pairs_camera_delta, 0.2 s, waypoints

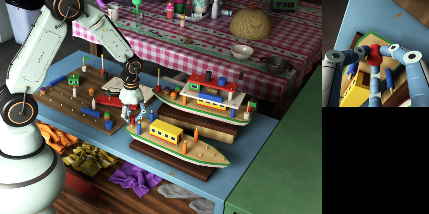R -118 44 1690, -3 82 57, 54 -47 70, 20, tips 0 -18 146, 15 8 146, -16 9 146. Base. Camera 1124, 3 -82 -57

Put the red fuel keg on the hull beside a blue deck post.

position x=+0 y=+3 z=+2 grip=-15 thumb thumb_x=+0 thumb_y=+8 thumb_z=-3 index index_x=-10 index_y=-7 index_z=-5 middle middle_x=+11 middle_y=-5 middle_z=-5 | base forward=+0 left=+0 turn_left=+0.0
